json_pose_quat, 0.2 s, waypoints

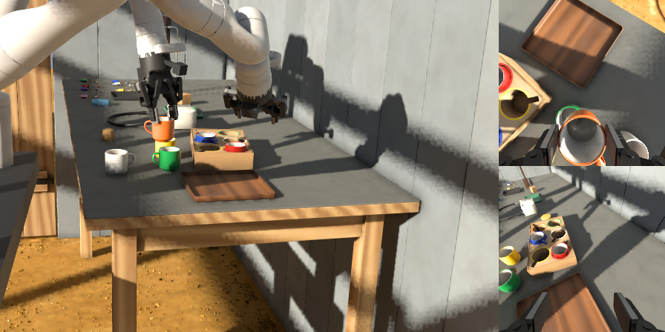R 690 -119 184, 24 73 -64, 92 -38 -8, 72. L 496 48 150, 16 -20 -97, -79 -62 -1, 54. Camera 348 -1595 502, 21 94 -28, 98 -20 5
{"right": {"position": [0.690, -0.119, 0.184], "rotation": [0.267, -0.762, -0.489, -0.330], "gripper": 0.072}, "left": {"position": [0.496, 0.048, 0.150], "rotation": [0.054, 0.891, -0.435, 0.117], "gripper": 0.054}}

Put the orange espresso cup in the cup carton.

{"right": {"rotation": [0.268, -0.762, -0.489, -0.330]}, "left": {"position": [0.520, 0.085, 0.151], "rotation": [0.060, 0.865, -0.485, 0.114], "gripper": 0.040}}
